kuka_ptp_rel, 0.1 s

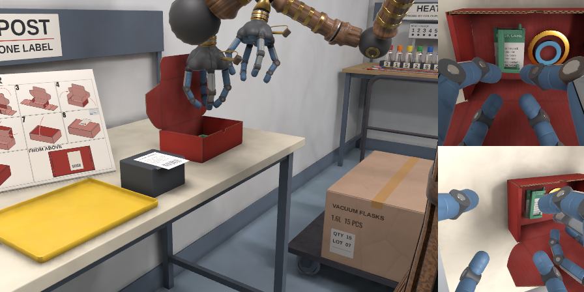R joints 59 41 -72 111 63 -106 -7, 608 -208 1075, -1 35 -94, 70 68 25, 101, tips 0 -64 179, 56 0 179, 0 57 179, -57 0 179. L joints 19 55 -81 88 54 -94 20, 667 -43 996, 1 -3 -100, -72 69 -3, 38, tips 0 29 178, 29 -1 179, 0 -29 179, -28 1 178. Torso joints 532. Base. Camera -102 1083 1264, 52 -81 -29, -84 -54 0

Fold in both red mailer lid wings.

R: PTP_REL {A1 -0.73, A2 2.34, A3 -0.66, A4 -1.67, A5 1.59, A6 2.15, A7 -2.19}
R: GRIP(78.7)
R: SET_thumb({thumb_x 0.0, thumb_y 4.2, thumb_z -0.5})
R: SET_index({index_x -3.7, index_y 0.0, index_z -0.5})
R: SET_middle({middle_x 0.0, middle_y -3.6, middle_z -0.5})
R: SET_ring({ring_x 3.6, ring_y 0.0, ring_z -0.5})
L: PTP_REL {A1 3.74, A2 -0.38, A3 -0.09, A4 3.21, A5 0.61, A6 -0.59, A7 -0.98}
